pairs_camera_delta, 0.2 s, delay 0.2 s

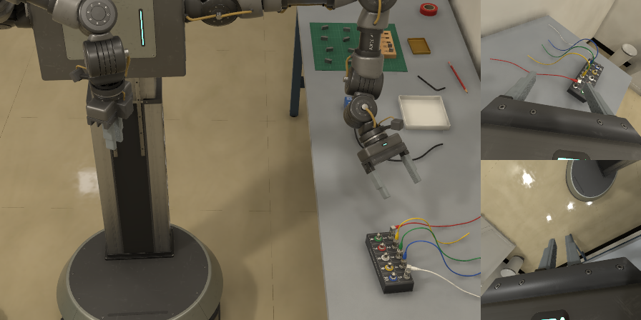R -266 -43 1660, -1 76 65, 37 -60 71, 18. L 393 63 1929, 46 88 -14, -82 36 -44, 92. Camera 1424, 1 -76 -65

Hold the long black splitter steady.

R: position x=+0 y=+0 z=+1 rotation rx=-0.4 ry=+19.5 rz=+17.0 | L: position x=-46 y=+50 z=+12 rotation rx=-9.3 ry=+20.3 rz=+12.4
